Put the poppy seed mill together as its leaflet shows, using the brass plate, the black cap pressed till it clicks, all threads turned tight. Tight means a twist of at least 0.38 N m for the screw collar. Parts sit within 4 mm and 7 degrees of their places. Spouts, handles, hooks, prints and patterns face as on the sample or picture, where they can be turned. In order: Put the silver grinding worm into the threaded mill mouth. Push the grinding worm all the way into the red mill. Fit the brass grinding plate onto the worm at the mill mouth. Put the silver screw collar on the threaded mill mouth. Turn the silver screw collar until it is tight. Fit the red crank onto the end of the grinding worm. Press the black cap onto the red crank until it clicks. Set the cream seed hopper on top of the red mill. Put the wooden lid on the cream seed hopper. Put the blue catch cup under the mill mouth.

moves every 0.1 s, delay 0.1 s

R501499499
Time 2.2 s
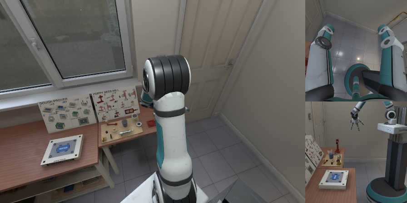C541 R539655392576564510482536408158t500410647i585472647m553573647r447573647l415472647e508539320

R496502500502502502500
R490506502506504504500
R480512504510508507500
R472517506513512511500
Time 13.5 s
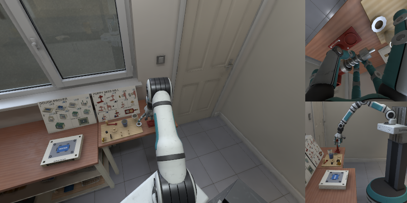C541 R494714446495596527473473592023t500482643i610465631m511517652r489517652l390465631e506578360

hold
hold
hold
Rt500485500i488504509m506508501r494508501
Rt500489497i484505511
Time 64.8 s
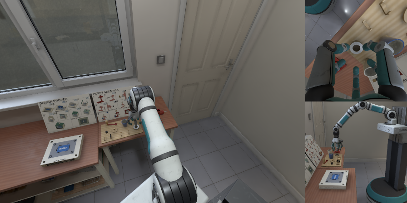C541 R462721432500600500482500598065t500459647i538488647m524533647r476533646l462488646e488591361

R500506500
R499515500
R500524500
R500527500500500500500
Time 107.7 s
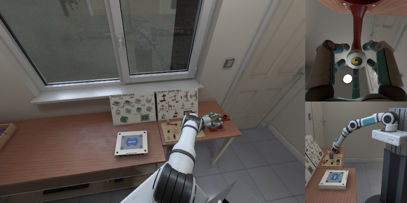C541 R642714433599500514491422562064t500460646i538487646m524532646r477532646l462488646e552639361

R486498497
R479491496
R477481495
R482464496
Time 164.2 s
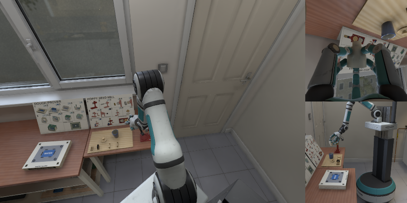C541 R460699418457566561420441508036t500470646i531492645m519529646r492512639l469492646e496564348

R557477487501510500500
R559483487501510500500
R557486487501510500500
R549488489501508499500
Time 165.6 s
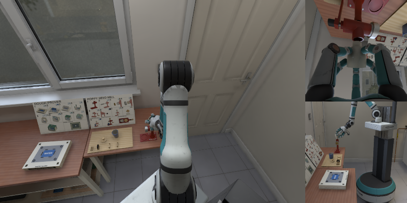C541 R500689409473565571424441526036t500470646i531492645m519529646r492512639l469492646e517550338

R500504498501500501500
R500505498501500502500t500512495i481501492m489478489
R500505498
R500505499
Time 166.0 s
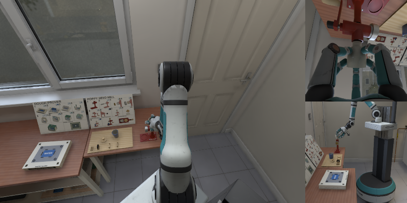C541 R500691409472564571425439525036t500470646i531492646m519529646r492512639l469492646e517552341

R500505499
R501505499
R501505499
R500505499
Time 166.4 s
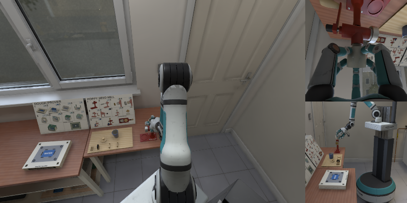C541 R499694409472564571425439525036t500470646i531492646m519528646r492512639l469492646e517555343

R500505500
hold
R501500499
hold
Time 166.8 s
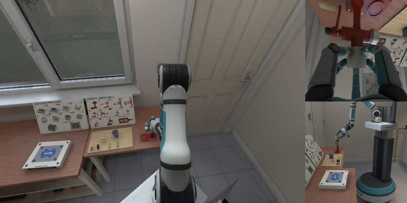C541 R499696409472564571425439525036t500470646i531492645m519529646r492512639l469492646e517556344

hold
Rt500508496i487501495m492484493l516505493
Rt500502499i496500499m498495498l505501498
Rt500499500i501500500m500500501l499500500
Rm501500500r499501500
Rt500499500i500499500
Rt500499500i500499500m501500499r499502500l500499500
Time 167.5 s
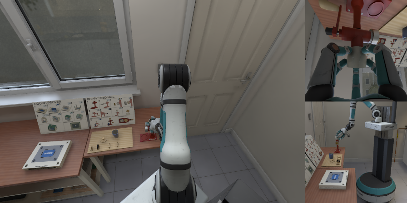C541 R499696409472564571425439525039t500469646i532492646m520531647r491512639l467492647e517556344

Rt500496500i503498500m502502500r498503501l497499500
Rt500492500i508496500m505505500r492511504l493497500
Rt500491500i510495500m506506500r488517506l492496500
Rt500493501i506496501m504504500r488517506l495497500
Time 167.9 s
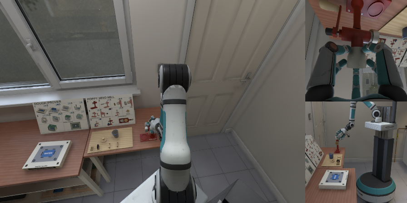C541 R499696409472564571425439525050t500463646i537490646m523533647r487518641l463490647e517556344

Ri502498501m501501500r491512505l498498500
Rm499498500r495507503
Rt500499500r497504501
hold
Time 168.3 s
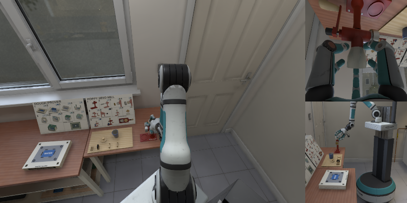C541 R499696409472564571425439525067t500458647i541487647m525535647r477532647l460487647e517556344

hold
hold
R503494493t500502500i498501500m499498500r501499500l502500500
R505488486500499500500t500505499i494502499m497495499r503495499l506502499
R507481479500498499500t500502500i498500500m500499500r500499500l502500500
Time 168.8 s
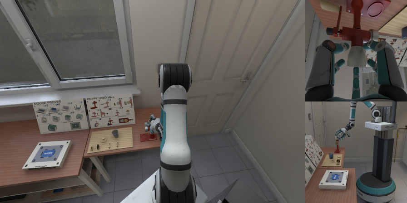C541 R500694407472564571425439525066t500459647i540487647m524533647r476534646l460487647e517555343

R504479475501495498500r500500501
R492482476504483493500
R478486479508471488500i501500500m500501500r500501500
R471489481511464485500
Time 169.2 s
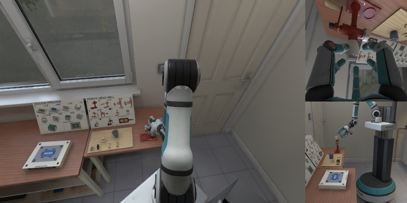C541 R497686397462563567415447502064t500460647i538487647m524533646r476533647l462488647e520547334

R468491481512461484500
R467493485514460485500
R467497489515459486500
R468501493516459487500
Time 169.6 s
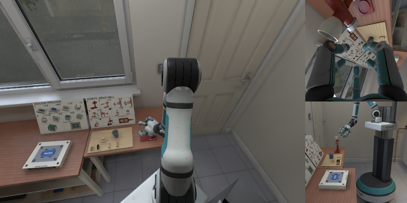C541 R482683390441563551422473443064t500460647i538488647m523533646r476533646l462487647e518545332

R469504496517460488500
R469507498517460489500
R469508501518460490500
R469509503519460492500
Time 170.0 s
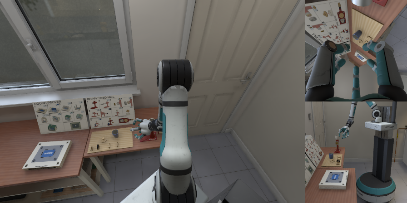C541 R468686388428564527468504405064t500460647i538488647m523533646r476533646l462487647e514550338

R470510504520460493500
R471512505520461493500
R471512506521461494500
R470512506521461495500
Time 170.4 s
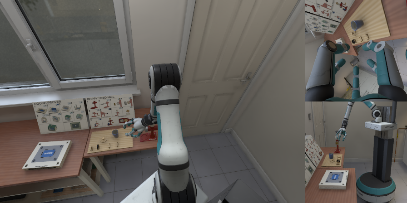C541 R454692390426568502528534410064t500460647i538488647m523533646r476533646l462487647e507557345

R470512505521461495500
R471512505521461496500
R471512506521461496500
R471512506521461497500
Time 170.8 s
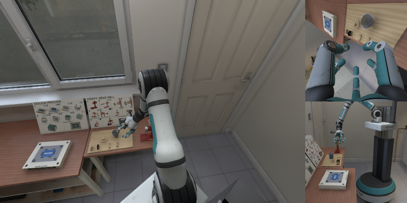C541 R442698392436575483573552456064t500460647i538488647m523533646r476533646l462487647e497565350

R471511505521461497500
R471511505521461497500
R470511505520460498500
R470512505519460498500
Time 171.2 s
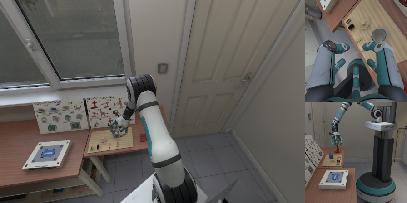C541 R429703394453584474582553522064t500460647i538488647m523533646r476533646l462487647e486572351

R470512504519460497500
R470512504519460497500
R470512504518459497500
R470512504517459496500
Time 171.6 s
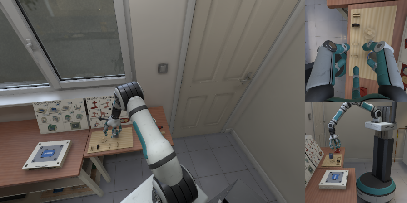C541 R418709396471592475558538572064t500460647i538488647m523533646r476533646l462487647e477579350

R470512504517459496500
R470512504517460496500
R471511504516462495500
R475510503513466495500
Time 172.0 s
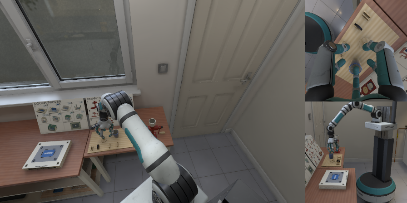C541 R404715399492599489497511599064t500460647i538488647m523533646r476533646l462487647e462590345

R480509503511472495500
R486506502508480496500
R490503501505487498500
R496501501503494499500
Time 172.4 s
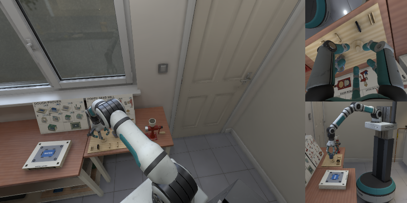C541 R397718400500600499467501594064t500460647i538488647m523533646r476533646l462487647e457596343

R500500500501498500500
hold
hold
hold
hold
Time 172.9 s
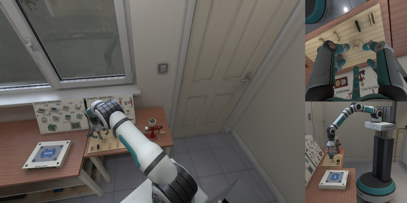C541 R396719400500600500464500593064t500460647i538488647m523533646r476533646l462487647e456597342

hold
R502498500
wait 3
R501508500
R501517500
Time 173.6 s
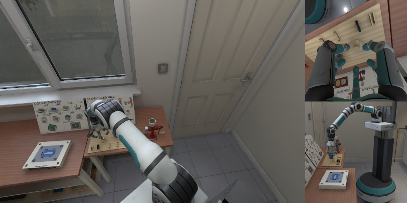C541 R396719401500600500464500593064t500460647i538488647m523533646r476533646l462487647e456598342

R501527500
R500531501
R501530500
R501523500
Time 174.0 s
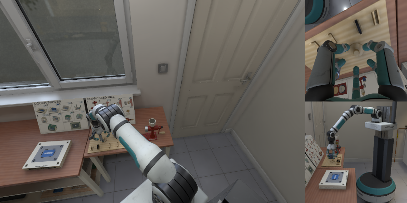C541 R396729401500600500464500593064t500460647i538488647m523533646r476533646l462487647e455606343

R501517499
R501512499
hold
R501500500
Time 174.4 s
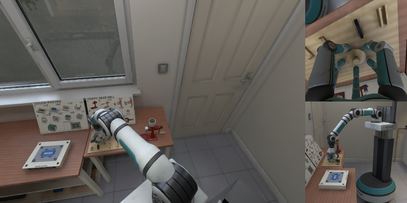C541 R396738400500600500464500593064t500460647i538488647m523533646r476533646l462487647e454613344

R502499500
hold
Rt500502500i498501500m500499500r500499500l502501500
Rt500505500i495502500m498496500r502496500l505502500
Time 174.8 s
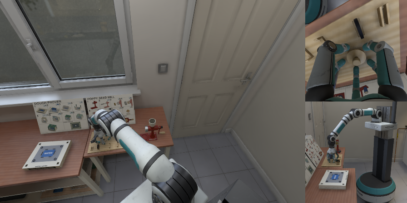C541 R396739401500600500464500593064t500460647i538488647m523533646r476533646l462487647e454613344

Rt500505500
Rt500505500i495501500m497496500r503496500l505502500
Rt500505500i495501500m497496500r503497500l505502500
Rt500505500i495501500r503497500l505502500
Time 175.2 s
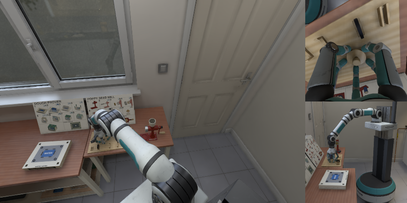C541 R396739401500600500464500593053t500467647i532489647m521528646r479529646l468490647e454613344

Rt500505500i495502500m497496500r503497500l505502500
Rt500503499i496501498m498497499r502497499l504501498
Rt500509496i487504494m492489495r507490495l513504494
Rt500515493i480506490m487482490r512483491l521506490
Rt500516492i477507489m486480489r513481490l523507489
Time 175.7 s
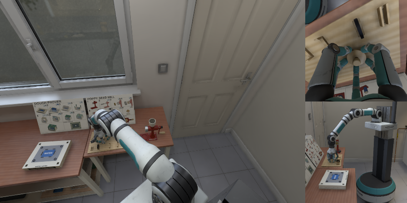C541 R396739401500600500464500593050t500469647i531490647m520527647r480527646l470491647e454613344

hold
Ri478507490m486481490r513482490
hold
hold
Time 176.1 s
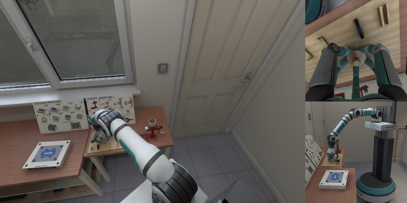C541 R396739401500600500464500593048t500470646i530491646m519527646r481527646l470491646e454613344

R501490500
R502480500500501500500
R510470501500504501500
R521465501500509500500
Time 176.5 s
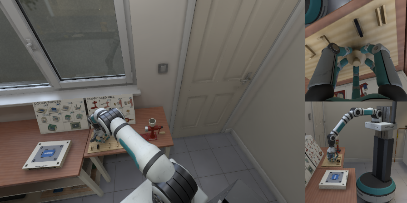C541 R397735401500600500464500593048t500470646i530491646m519527646r481527646l470491646e455610344

R536462503500515500500
R549464505500521500500
R556466505499524500500
R557466505499525499500
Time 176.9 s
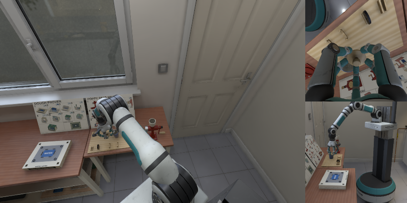C541 R411720402499600501485499599048t500470646i530491646m519527646r481527646l470491646e462589344

R557465505500525499500
R557465505500524499500
R557465505500524500500
R556466505499525500500
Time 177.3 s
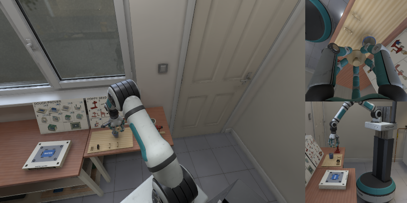C541 R438703404500600501527499596048t500470646i530491646m519527646r481527646l470491646e479566343

R556466505499525499500
R557466506500525499500
R558468506500525499500i479506490m487481489r514482490l522508489
R560473505499525499500
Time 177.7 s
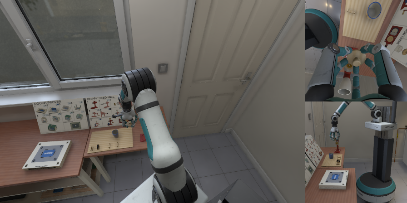C541 R459690407500600500557500582048t500470646i530491646m519527646r480527646l470491646e490557340

R561482505499524499500
R561489505500523499500
R554495505500521499500
R544500504500517500500
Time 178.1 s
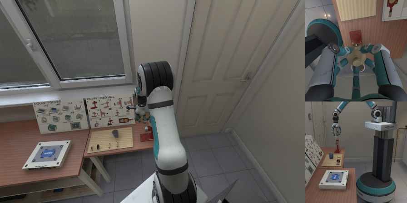C541 R488682409500600500585500553048t500470646i530490646m519527646r481527646l470491646e505550337

R528505502500511500500
R515509501500505499500
R505507500
R501502499
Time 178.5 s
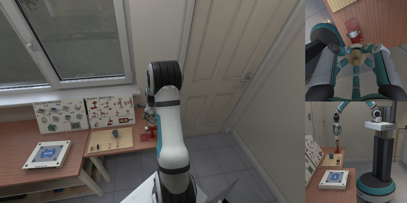C541 R498685410500600499591500540048t500470646i530490646m519527646r481527646l470491646e509551339

R500499498501500500500
hold
hold
hold
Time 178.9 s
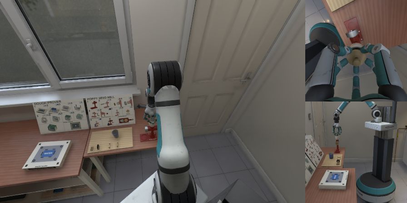C541 R498685410501600500591500540048t500470646i530490646m519527646r481527646l470491646e509551338

hold
hold
R500499499
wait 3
R500501499
R500503499
R500504500499500500500
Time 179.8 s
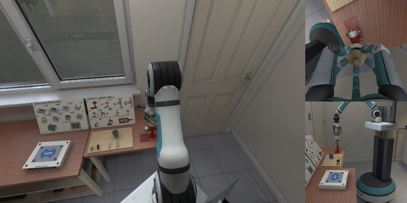C541 R498686410501600500591500541048t500470646i530490646m519527646r481527646l470491646e508551339

R500504500
R500505500
R500505499
R500505499
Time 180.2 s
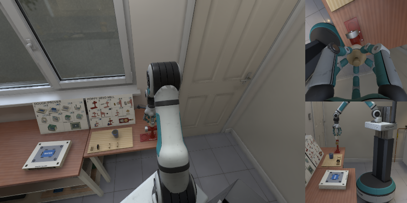C541 R498688410501600499591500541048t500470646i530490646m519527646r481527646l470491646e508552340

hold
hold
R501499499
hold
hold
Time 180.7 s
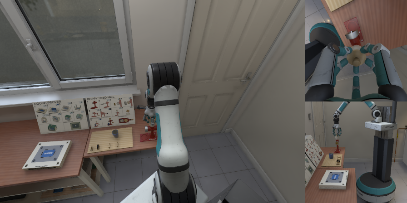C541 R498689410501600499591500540049t500469646i530490646m519527646r481527646l470491646e508553341

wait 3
Rt500507497i489503496m493490495r507490495l512504495
Rt500499500i499500500m500499500r500499500l501500500
Ri501500500m500501500r500501500l499500500
Rr500501500
Rt500500499m500501500r500501500
Rt500499500i501500500l499500500
Rt500495500i504498500m503503500r497504500l495498500
Rt500492501i507497500m505506500r495506500l492497500
Rm504505500r496505500l494497500
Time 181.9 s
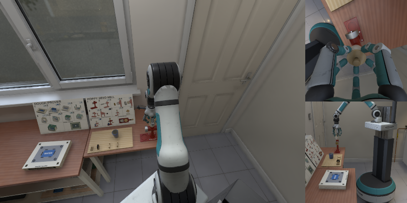C541 R498689410501600499591500541056t500465646i534489646m521530646r478530646l466490647e508553341

Ri504499500m502502500r499502500
Rt500499500
Rm499499500r501499500
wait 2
R501491500
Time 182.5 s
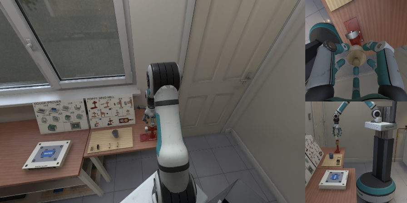C541 R498689410501600499591500540064t500460647i538488646m524533646r476533646l461487647e508553341

R500483499500499499500
R494476498501496497500
R486476496501491493500
R474485493503481486500
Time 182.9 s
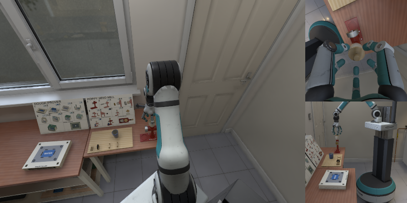C541 R495680410506600500588495547064t500460647i539488646m524533646r476533646l461487647e506549336

R464496490505472479500
R458505488507468476500
R458510488508466476500
R460516488508464478500
